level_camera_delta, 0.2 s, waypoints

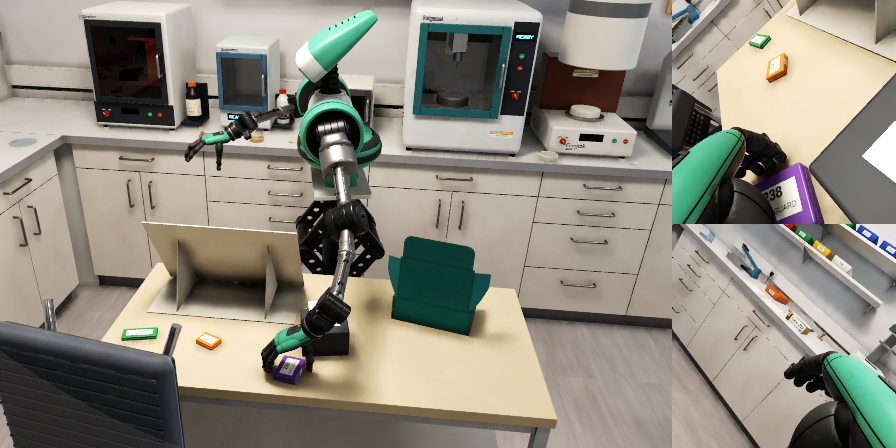R -462 775 2022, -38 91 -15, -85 -41 -33, 96, tips 15 -13 123, 21 105 124, 4 106 126, -13 107 122, -28 103 103. L -86 964 1145, -1 100 0, 99 1 -14, 82, tips 15 2 124, 21 -95 125, 4 -95 125, -12 -96 121, -28 -96 106. Base. Camera 1818, 1 45 89, 100 -3 0

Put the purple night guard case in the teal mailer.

R500500500t500500499i500500500m500500500r500500500l500502499 L500500500500500500480t500489500i500511500m500511500r500512500l500506503
